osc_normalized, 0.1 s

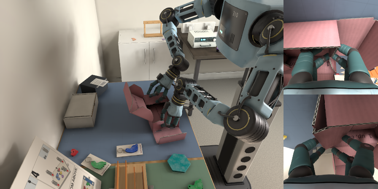R 410 -61 68, 65 20 -74, -18 98 10, 42, tips 19 -24 130, 19 34 129, -19 9 127, -19 -24 131. L 367 108 27, 34 3 -94, -10 99 0, 0, tips 18 6 129, 19 -7 128, -19 -6 127, -19 8 128. Base. Camera 507 771 690, -4 -81 -59, -100 6 -2

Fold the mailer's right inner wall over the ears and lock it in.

[0.009, -0.003, -0.007, -0.009, -0.055, -0.021, 0.52, 0.000, 0.000, 0.000, 0.000, 0.000, 0.000, 0.000, 0.000, 0.000, 0.000, 0.000, 0.000, -0.002, 0.001, 0.001, 0.000, 0.000, 0.000, 1.00, 0.000, 0.000, 0.000, 0.000, 0.000, 0.000, 0.000, 0.000, 0.000, 0.000, 0.000, 0.000, 0.000, 0.000, 0.000]
